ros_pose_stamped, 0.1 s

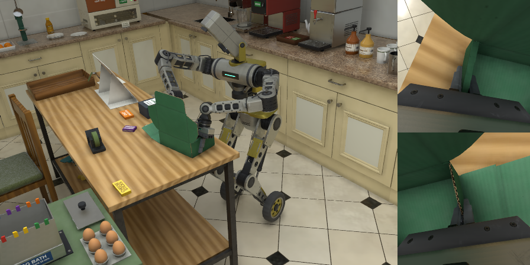R 519 -92 823, 35 -1 -94, -2 -100 0, 2. L 540 142 823, 38 0 -92, -2 -100 0, 10. Base. Camera 1685 1322 1781, -62 -63 -46, -68 73 -8
right_pose: {position: {x: 0.5194, y: -0.0918, z: 0.8231}, orientation: {x: 0.984, y: -0.010, z: 0.179, w: 0.002}}
right_gripper: {position: 0.0024}
left_pose: {position: {x: 0.5405, y: 0.1417, z: 0.8226}, orientation: {x: -0.981, y: 0.009, z: -0.194, w: 0.000}}
left_gripper: {position: 0.0097}
base: {forward: 0.0000, left: 0.0000, turn_left: 0.000}

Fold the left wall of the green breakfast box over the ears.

right_pose: {position: {x: 0.5193, y: -0.0916, z: 0.8149}, orientation: {x: 0.985, y: -0.008, z: 0.174, w: 0.002}}
right_gripper: {position: 0.0004}
left_pose: {position: {x: 0.5418, y: 0.1395, z: 0.8017}, orientation: {x: -0.982, y: 0.016, z: -0.190, w: -0.004}}
left_gripper: {position: 0.0079}
base: {forward: 0.0000, left: 0.0001, turn_left: 0.000}
